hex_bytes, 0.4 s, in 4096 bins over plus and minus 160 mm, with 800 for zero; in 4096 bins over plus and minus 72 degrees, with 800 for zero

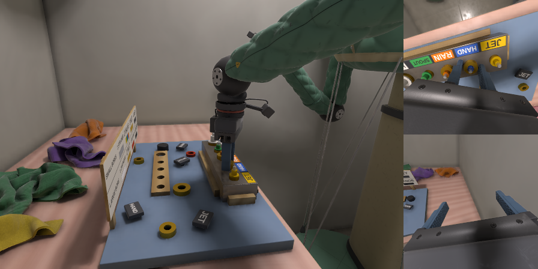R 114 23 1061, -91 37 18, 5 -34 94, 110. L 68 241 520, 0 100 0, -31 0 -95, 36. Camera 322, 0 31 95, 100 -1 0

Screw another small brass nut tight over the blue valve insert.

8008027FB8008008000008067FD7FC8017FE2D9AAB
